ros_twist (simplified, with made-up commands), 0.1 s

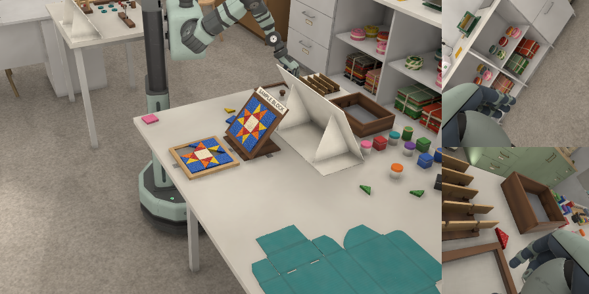R 498 -248 952, 1 0 -100, 74 -67 0, 23, tips 13 15 104, 13 64 105, 5 36 63, -8 34 56. L 441 400 1050, -1 0 -100, -99 -17 1, 81, tips 13 10 103, 18 -89 104, 3 -89 105, -11 -90 102. Base. Camera -111 -2117 1929, 12 81 -57, 99 -15 0

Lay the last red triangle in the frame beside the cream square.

right_twist: {linear: {x: 0.073, y: -0.057, z: -0.025}, angular: {x: 0.05, y: -0.09, z: -0.52}}
right_gripper: {position: 0.023}
right_thumb: {thumb_x: 0.000, thumb_y: 0.000, thumb_z: 0.000}
right_index: {index_x: 0.000, index_y: 0.000, index_z: 0.000}
right_middle: {middle_x: 0.000, middle_y: 0.000, middle_z: 0.000}
right_ring: {ring_x: 0.000, ring_y: 0.000, ring_z: 0.000}
left_twist: {linear: {x: 0.000, y: 0.000, z: 0.000}, angular: {x: 0.00, y: 0.00, z: 0.00}}
left_gripper: {position: 0.081}
left_thumb: {thumb_x: 0.000, thumb_y: 0.000, thumb_z: 0.000}
left_index: {index_x: 0.000, index_y: 0.000, index_z: 0.000}
left_middle: {middle_x: 0.000, middle_y: 0.000, middle_z: 0.000}
left_ring: {ring_x: 0.000, ring_y: 0.000, ring_z: 0.000}
cmd_vel: {linear: {x: 0.000, y: 0.000}, angular: {z: 0.00}}
